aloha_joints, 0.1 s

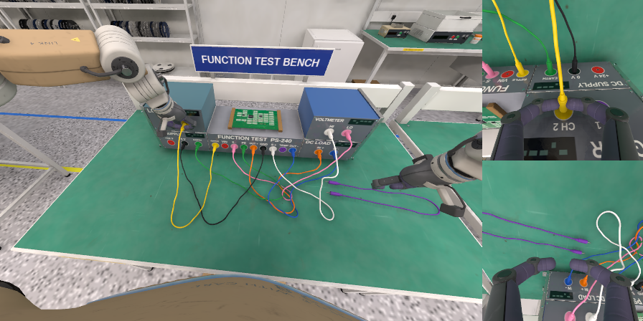R joints 123 65 -118 127 -73 -3 54, 370 -371 986, 29 3 -96, -11 99 0, 19, tips 0 -18 130, 0 18 130. L joints 110 31 -112 87 -64 -5 56, 550 266 1000, 44 0 -90, 0 100 0, 7, tips 0 12 129, 0 -11 130. Torso joints 519. Base. Camera 94 7 1384, 64 7 -76, 10 -99 0
[1.912, 0.542, -1.947, 1.524, -1.121, -0.091, 0.983, 0.05, 0.000, 0.012, 0.129, 0.000, -0.011, 0.130, 2.151, 1.140, -2.067, 2.221, -1.272, -0.049, 0.942, 0.15, 0.000, -0.018, 0.130, 0.000, 0.018, 0.130, 0.519, 0.000, 0.000, 0.000]

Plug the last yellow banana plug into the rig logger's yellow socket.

[1.906, 0.527, -1.950, 1.481, -1.110, -0.082, 0.961, 0.00, 0.000, -0.006, 0.116, 0.000, 0.016, 0.108, 2.149, 1.137, -2.067, 2.216, -1.270, -0.048, 0.940, 0.15, 0.000, -0.019, 0.130, 0.000, 0.017, 0.130, 0.519, 0.000, 0.000, 0.000]
